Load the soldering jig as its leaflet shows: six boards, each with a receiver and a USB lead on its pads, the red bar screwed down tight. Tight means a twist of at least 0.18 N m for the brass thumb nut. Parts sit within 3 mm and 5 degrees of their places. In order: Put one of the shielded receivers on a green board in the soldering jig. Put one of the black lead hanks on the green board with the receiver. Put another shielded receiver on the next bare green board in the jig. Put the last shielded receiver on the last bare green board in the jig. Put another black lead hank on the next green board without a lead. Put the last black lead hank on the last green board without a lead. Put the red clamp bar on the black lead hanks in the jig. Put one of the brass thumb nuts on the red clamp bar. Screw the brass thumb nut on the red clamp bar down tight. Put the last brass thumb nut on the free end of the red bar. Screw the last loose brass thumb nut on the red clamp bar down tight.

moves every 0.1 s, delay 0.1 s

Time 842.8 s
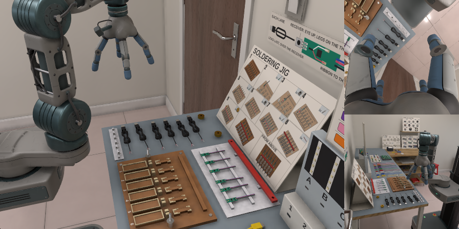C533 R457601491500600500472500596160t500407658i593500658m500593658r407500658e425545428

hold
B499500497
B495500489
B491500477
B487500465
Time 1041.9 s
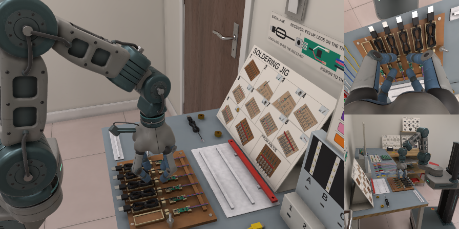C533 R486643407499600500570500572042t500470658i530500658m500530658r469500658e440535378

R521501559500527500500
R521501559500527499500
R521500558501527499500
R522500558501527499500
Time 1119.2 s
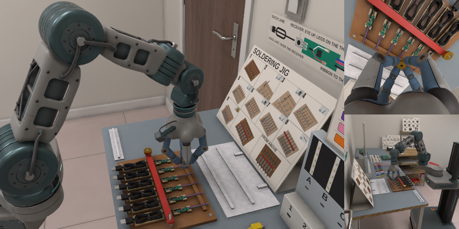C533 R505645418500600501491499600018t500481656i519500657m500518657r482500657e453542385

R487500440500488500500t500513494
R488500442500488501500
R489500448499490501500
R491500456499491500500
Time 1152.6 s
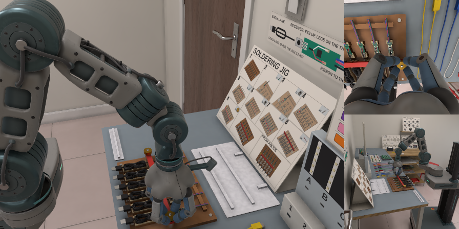C533 R496650377500600500447500415019t500481657i519500657m500520657r480500657e444536368

Rt500499500i501500500m500501500r499500500
Rt500497500i503500500m500503500r497500500
R500500499t500496500i505500500m500505500r495500500
Rt500494500i507500500m500506500r494500500
R500500500t500494500i505500500m500504500r496500500
Rt500497500
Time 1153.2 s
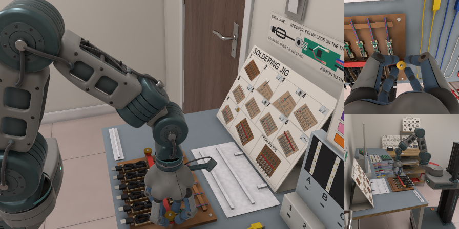C533 R496650377500600500447499415027t500477657i523500657m500524657r476500657e444536368

R500500500500496500500
R500500500500477500500
R500500500500455500500
R500499500500445500500
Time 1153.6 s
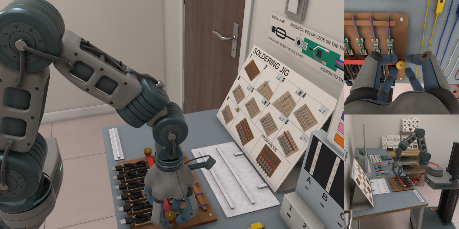C533 R496650377500600499460499408034t500473657i527500657m500526657r473500657e444536368

R500500500500443500500
R500500500500443500500
R500500500500443500500
R500500500500443500500
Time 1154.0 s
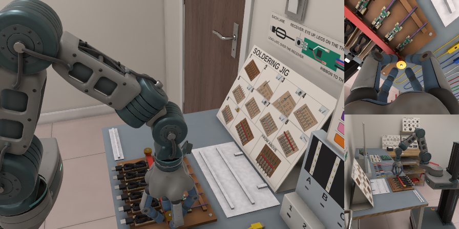C533 R496650377500600499541499409034t500473657i527500657m500526657r473500657e443537367

R500500500500443500500
R500499500500443501500
R499499500500443501500
R500500501500443500500e498504495
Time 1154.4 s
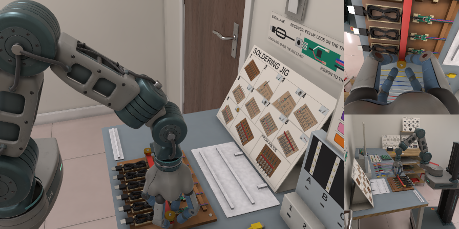C533 R496650377500600500595500470034t500473657i527500657m500526657r473500657e443537366

R500500500500443500500
R500500499500443500500
R500500500500443500500
R500500500500444500500
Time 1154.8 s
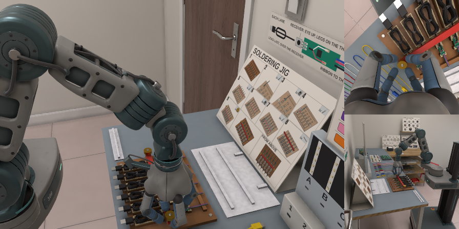C533 R496650377500600500586500552034t500473657i527500657m500526657r473500657e442538365

R500500500500444500500
R500500501500443500500
R500500501500443500500
R500499500500443500500
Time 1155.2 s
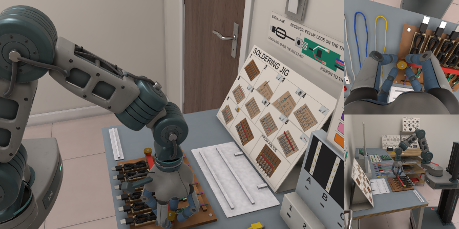C533 R496650377500600500519500598034t500473657i527500657m500526657r473500657e442539364

R500500499500443500500
R500500500500443500500
R500500500500447500500
R500500500500467499500
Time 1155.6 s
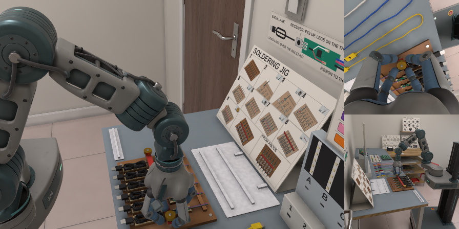C533 R496650377499600501447499585034t500473657i527500657m500526657r473500657e442539364

R500500500500488499500
R500499500500498500500
hold
R500500500
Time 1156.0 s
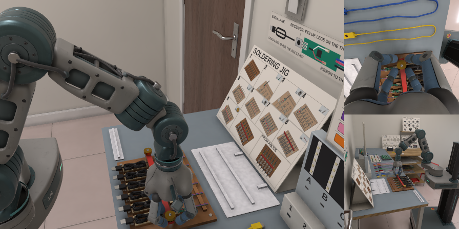C533 R496650377500600500418500557034t500473657i527500657m500526657r473500657e442539364

Rt500505500i495500500m500496500r505500500
hold
Rt500505500i495500500
Rt500505500i495500500m500496500r505500500
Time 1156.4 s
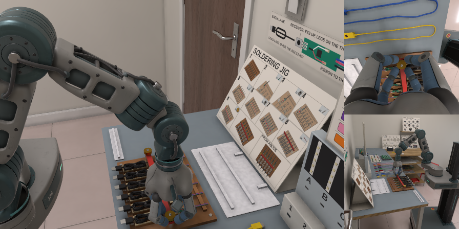C533 R496650377500600500418499557027t500477657i523500657m500523657r477500657e442539364

Rt500505500i495500500m500496500r505500500
Rt500500499i495500500r499500500
Rt500503498i495500497m500496498r505500497
Rt500509496i486500493m500487494r515500493
Rt500512495i483500491m500484492r519500491
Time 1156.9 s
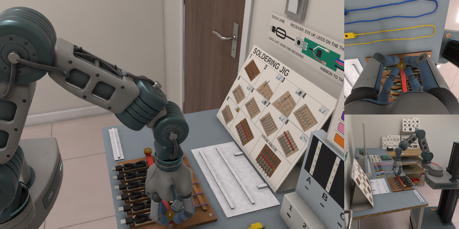C533 R496650377500600500418499557022t500480657i519500658m500521657r478500658e442539364

hold
R500500500500504500500i484500491r517500492
R500500500500523500500e499502499
R500500500500544500500
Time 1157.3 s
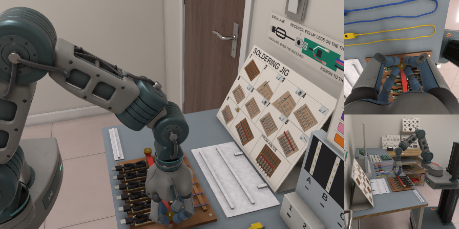C533 R496650377500600500419499559019t500482657i518500657m500520657r480500657e442539364

R500500500500555500500t500511495i483500491m500484492r518500491
R500500500500557500500t500512494i481500489m500482490r520500489
R500500500500557500500t500514493i478500488m500479489r522500488
R501500500500557500500i477500487m500478488r523500487
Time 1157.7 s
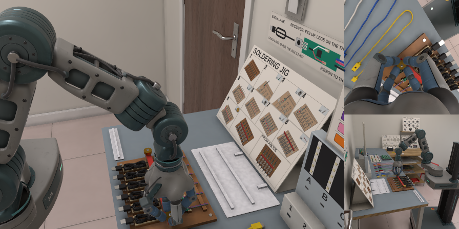C533 R496650377500600501479499598019t500482657i518500657m500520657r480500657e442539364

R501501500500557500500
R501501500500557500500e501501500
R501501500500557500500
R501501499500557500500
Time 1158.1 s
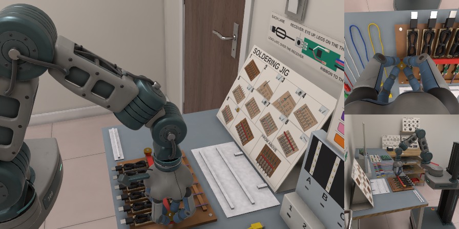C533 R496650377500600500559500580019t500482657i518500657m500519656r481500657e442538365

R501501499500557500500
R501501499500557500500
R501501499500557500500
R501501499500557500500
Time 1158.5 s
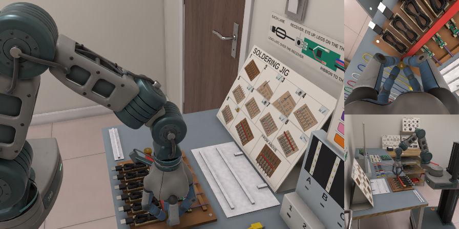C533 R496650377501600500600499509019t500482657i518500657m500519656r481500657e443538366

R501501499500558500500
R501501499500554500500
R500501498500534500500e500501498
R500501498500513500500
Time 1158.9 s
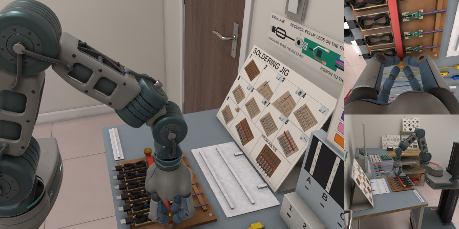C533 R496650377500600500575500434019t500482657i518500657m500519657r480500657e443537367

hold
hold
Rt500511495i483500491m500483491r518500491
Rt500504498i494500497m500494497r506500497
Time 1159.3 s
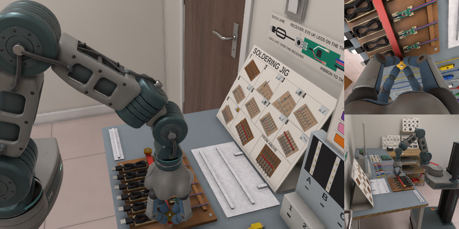C533 R496650377500600500568500426019t500481657i518500657m500520657r480500657e443537366

Rt500499500i501500500m500501500r499500500
Rt500497500i503500500m500503500r497500500
Rt500495500i504500500m500505500r495500500
R500501499500501500500t500490500i510500499m500511500r490500500
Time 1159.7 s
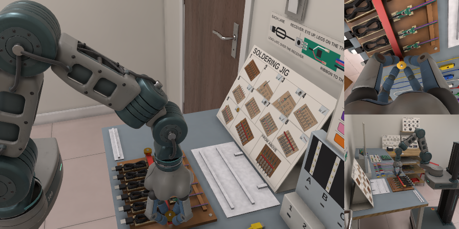C533 R496650377500600500567500426025t500478657i522500658m500522657r478500657e443537366

Rt500490500i511500499m500507500r492500500
Rt500495500i507500500
R500499500i502500500r499500500
R500493500
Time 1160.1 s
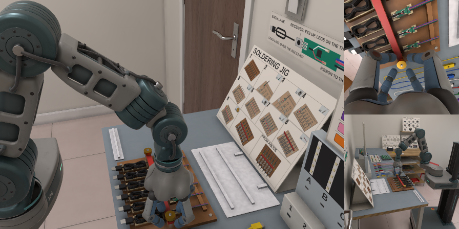C533 R496651377500600500566500425042t500469657i531500657m500530657r469500657e443537366

R500486500
R499476500
R498469500
R492464498
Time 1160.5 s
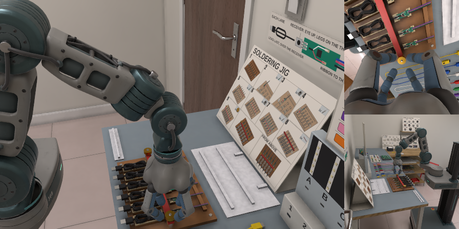C533 R496643377500600500566499425041t500469657i531500657m500530657r470500657e439536365

R487462496
R483462495
R482465494
R485474495
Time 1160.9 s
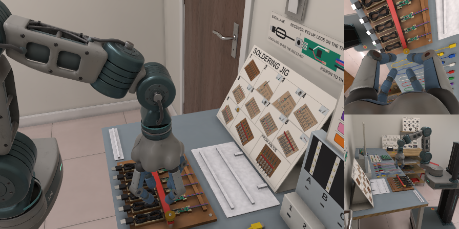C533 R490627375501600500566499425041t500469657i531500657m500530657r470500657e427533363

R490484497
R496493500
hold
hold
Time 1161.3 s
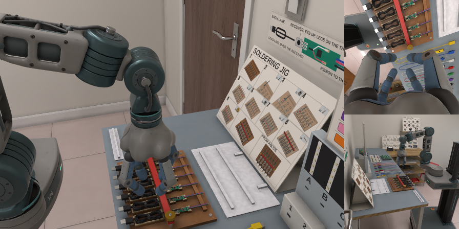C533 R486621374500600500566499425041t500469657i531500657m500530657r470500657e419532361

hold
hold
hold
hold
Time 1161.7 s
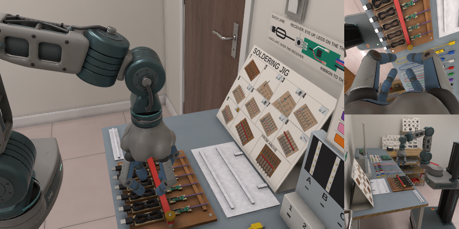C533 R486621374500600500566500425041t500469657i531500657m500530657r470500657e420532361

hold
hold
hold
hold
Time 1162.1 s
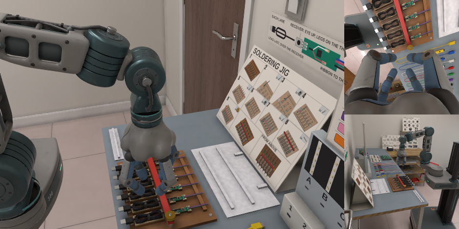C533 R486621374500600500566500425041t500469657i531500657m500530657r470500657e420532361

done
